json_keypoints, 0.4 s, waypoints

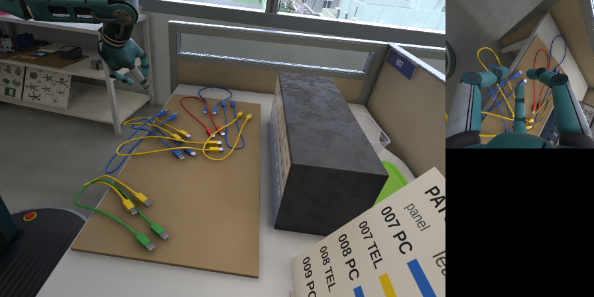R 436 232 132, 20 55 -81, 95 8 29, 35, tips 0 -32 152, 20 11 152, -20 11 152. Base. Camera 718 -528 442, -3 82 -57, 99 8 7
{"arm": {"points": [411.9, 166.2, 230.1, 410.0, 229.4, 124.5, 462.3, 233.9, 140.5], "thumb": [0.0, -31.7, 152.3], "index": [19.7, 11.4, 152.5], "middle": [-19.8, 11.4, 152.4]}, "base": [0.0, 0.0, 0.000]}

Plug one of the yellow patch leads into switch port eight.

{"arm": {"points": [411.3, 167.3, 230.1, 416.6, 231.9, 127.2, 454.1, 235.2, 138.7], "thumb": [0.0, -21.8, 152.6], "index": [17.6, 10.7, 152.7], "middle": [-17.7, 9.8, 152.6]}}
